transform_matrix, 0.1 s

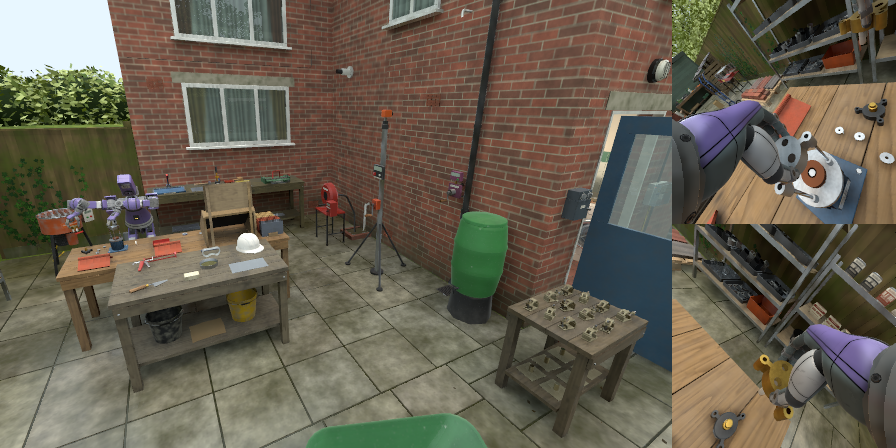R 489 -439 1036, 2 -5 -100, 33 -94 6, 42, tips 14 17 125, 24 76 126, 6 72 126, -10 43 56. L 512 -141 994, 6 -3 -100, -84 54 -7, 43, tips 15 -16 125, 24 -75 125, 6 -73 125, -10 -42 57. Base. Camera 4045 544 2097, -85 40 -34, 42 91 1
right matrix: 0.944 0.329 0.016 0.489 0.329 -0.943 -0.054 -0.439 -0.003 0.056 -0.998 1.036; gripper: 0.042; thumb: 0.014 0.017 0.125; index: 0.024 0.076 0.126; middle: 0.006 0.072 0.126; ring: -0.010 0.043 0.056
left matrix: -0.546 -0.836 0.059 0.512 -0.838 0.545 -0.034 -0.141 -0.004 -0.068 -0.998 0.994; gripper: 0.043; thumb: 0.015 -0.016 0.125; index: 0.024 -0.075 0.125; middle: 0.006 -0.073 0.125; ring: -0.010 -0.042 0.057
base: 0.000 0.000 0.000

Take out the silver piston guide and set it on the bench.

right matrix: 0.944 0.329 0.017 0.488 0.329 -0.943 -0.054 -0.438 -0.002 0.056 -0.998 1.039; gripper: 0.027; thumb: 0.014 0.040 0.120; index: 0.022 0.064 0.124; middle: 0.006 0.060 0.122
left matrix: -0.546 -0.835 0.060 0.512 -0.838 0.545 -0.034 -0.140 -0.004 -0.069 -0.998 1.002; gripper: 0.028; thumb: 0.016 -0.040 0.119; index: 0.023 -0.062 0.122; middle: 0.005 -0.061 0.121; ring: -0.010 -0.042 0.056
